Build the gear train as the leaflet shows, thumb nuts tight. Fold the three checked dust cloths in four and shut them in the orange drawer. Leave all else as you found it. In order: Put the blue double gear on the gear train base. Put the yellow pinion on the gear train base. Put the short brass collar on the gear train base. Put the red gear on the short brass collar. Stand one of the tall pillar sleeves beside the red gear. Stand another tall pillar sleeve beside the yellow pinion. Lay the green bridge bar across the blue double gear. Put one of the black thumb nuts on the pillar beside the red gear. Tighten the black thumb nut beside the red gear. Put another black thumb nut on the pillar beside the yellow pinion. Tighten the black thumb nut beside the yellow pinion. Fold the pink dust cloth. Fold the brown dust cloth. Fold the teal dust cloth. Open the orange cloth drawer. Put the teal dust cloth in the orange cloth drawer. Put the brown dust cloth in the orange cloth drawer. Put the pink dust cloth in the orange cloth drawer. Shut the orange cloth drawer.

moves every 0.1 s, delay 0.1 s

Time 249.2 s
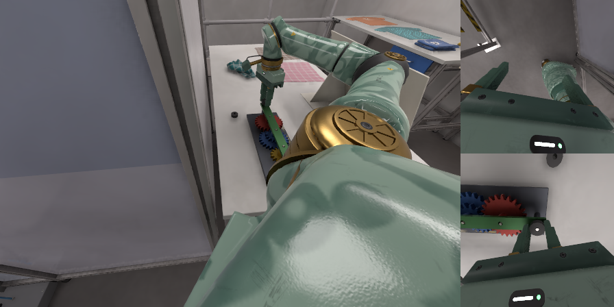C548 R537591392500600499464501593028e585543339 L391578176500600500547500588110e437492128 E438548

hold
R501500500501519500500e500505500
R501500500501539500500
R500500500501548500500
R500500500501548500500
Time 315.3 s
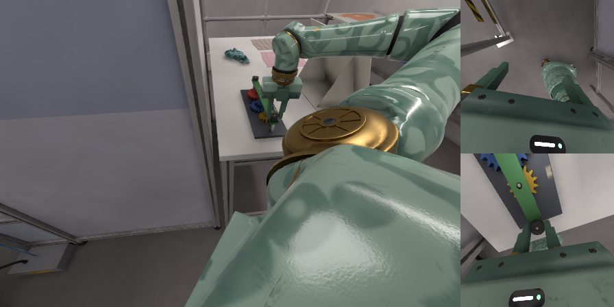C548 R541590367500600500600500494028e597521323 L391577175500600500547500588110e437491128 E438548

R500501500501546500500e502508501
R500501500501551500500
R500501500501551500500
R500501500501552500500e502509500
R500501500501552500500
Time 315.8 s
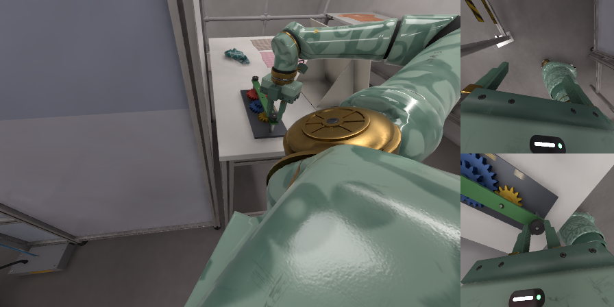C548 R541590367500600500563500423028e597525323 L391577175500600500547500588110e437491128 E438548

R501500500501552500500e503511500
R501500500501551500500
R501500499501551500500
R500500499502552500500e502509499
R500500499502552500500
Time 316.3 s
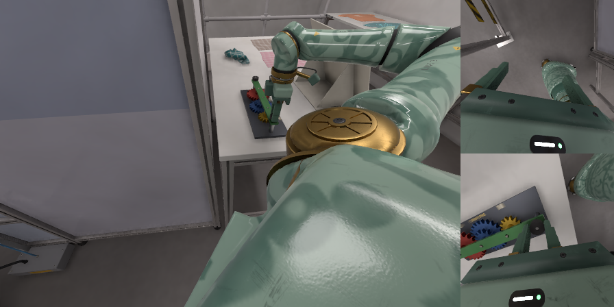C548 R541590367500600499475499403028e598530323 L391577175500600500547500588110e437491128 E438548

R501500499501551500500e503512499
R501500499501551500500
R500500499501552500500
R500500499501552500500e501510500
R500500499501551500500
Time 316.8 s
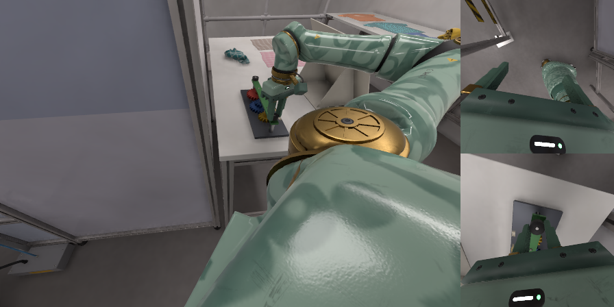C548 R541590367500600499407499463028e599535323 L391577175500600500547500588110e437491128 E438548

R500500499501551500500e501512500
R500500499501552500500
R500500499501552500500
R500500499501551500500e499512501
R500500499500551500500
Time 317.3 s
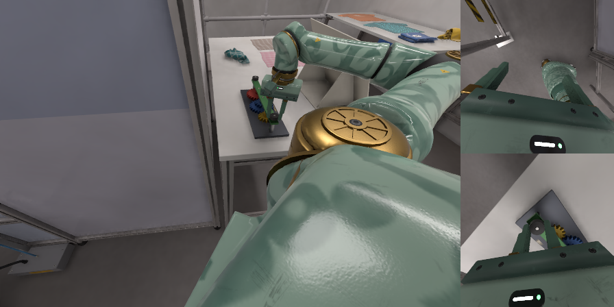C548 R541590367500600500415500553028e599540324 L391577175500600500547500588110e437491128 E438548

R500500499500551500500
R500500499501551500500e499513501
R499500499501552500500
R499500499501552500500
R499500499501551501500e499514500
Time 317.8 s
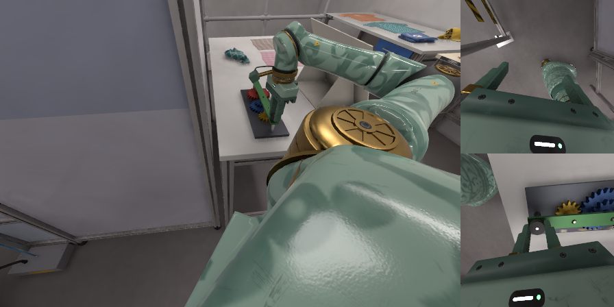C548 R541590367500600500492500600028e599546324 L391576175500600500547500588110e437491128 E438548

R499500499501551501500
R499500499501540500500
R499500499501521500500
hold
hold
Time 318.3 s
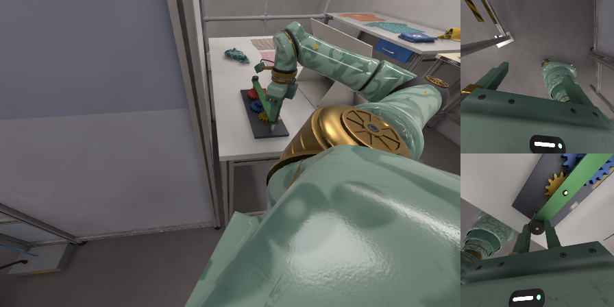C548 R541590367500600499554500584028e598549324 L391577175500600500547500588110e437491128 E438548

hold
R500500499501499500515
R499500499501499500514
hold
hold
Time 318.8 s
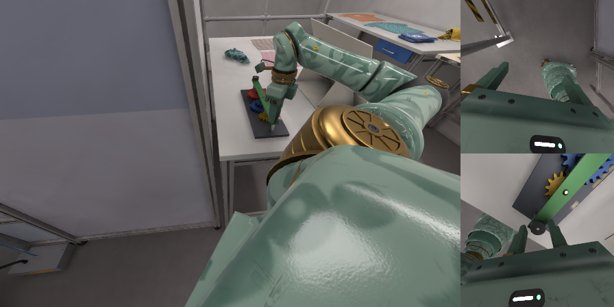C548 R541590367500600500554500584042e598550324 L391577175500600500547500588110e437491128 E438548

hold
R501500500
R501500500500489500500
R501500500499469500500e501494500
R500499500499454500500
R500499500500449500500e502489499
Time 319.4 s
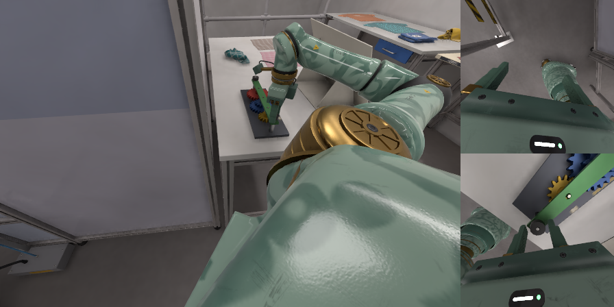C548 R541591367500600500528500596042e598548324 L391577175500600500547500588110e437491128 E438548

R500500500500449500500
R500500500499449500500e501490499
R500499500499448500500
R500499500500448500500
R501499500500449500500e502489498
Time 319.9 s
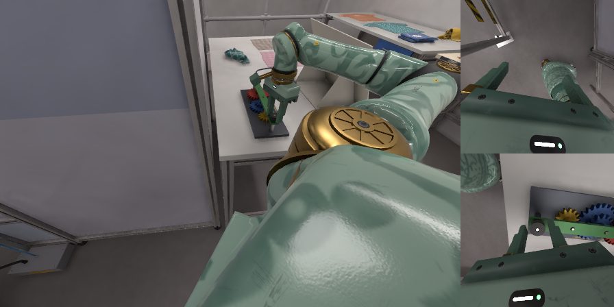C548 R541590367500600500439500579042e599540324 L392576175500600500547500588110e438491128 E438548

R501500500500449500500
R500500500499449500500e501491499
R500500499499449500500
R500499500500449500500
R501499500500449500500e500491499
